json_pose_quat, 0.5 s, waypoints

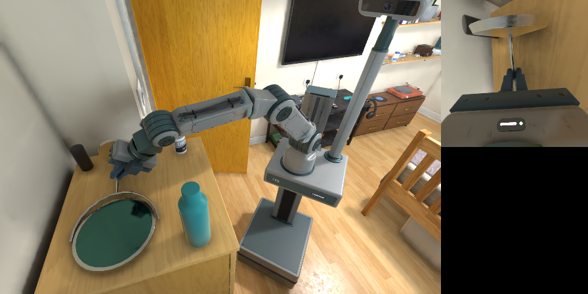R 686 -423 34, 35 -62 -70, -60 43 -67, 7. Camera 902 44 481, -66 -38 -64, -48 88 -2
{"arm": {"position": [0.686, -0.423, 0.034], "rotation": [0.036, -0.374, 0.844, -0.384], "gripper": 0.007}}

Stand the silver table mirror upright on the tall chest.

{"arm": {"position": [0.691, -0.395, 0.092], "rotation": [0.184, -0.288, 0.857, -0.385], "gripper": 0.000}}
